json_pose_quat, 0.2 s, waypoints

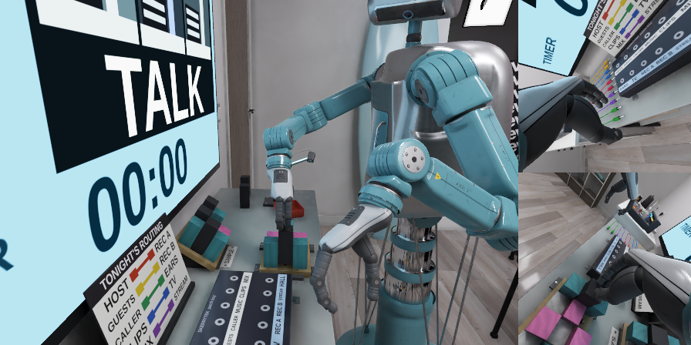R 381 219 134, -3 -2 -100, -1 100 -2, 5, tips 15 36 124, 21 57 125, 4 56 125. L 266 541 165, -14 32 -94, -92 -40 0, 58, tips 15 -10 124, 21 -83 125, 4 -84 125. Base. Camera 344 987 482, 13 -95 -27, -99 -13 -1
{"right": {"position": [0.381, 0.219, 0.134], "rotation": [0.016, 0.007, -1.000, 0.010], "gripper": 0.005, "thumb": [0.015, 0.036, 0.124], "index": [0.021, 0.057, 0.125], "middle": [0.004, 0.056, 0.125]}, "left": {"position": [0.266, 0.541, 0.165], "rotation": [0.095, -0.823, 0.540, 0.148], "gripper": 0.058, "thumb": [0.015, -0.010, 0.124], "index": [0.021, -0.083, 0.125], "middle": [0.004, -0.084, 0.125]}, "base": [0.000, 0.000, 0.000]}

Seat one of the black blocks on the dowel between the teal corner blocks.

{"right": {"position": [0.381, 0.211, 0.102], "rotation": [0.016, 0.007, -1.000, 0.017], "gripper": 0.006, "thumb": [0.015, 0.037, 0.124], "index": [0.021, 0.056, 0.125], "middle": [0.004, 0.057, 0.125]}, "left": {"index": [0.021, -0.084, 0.126]}}
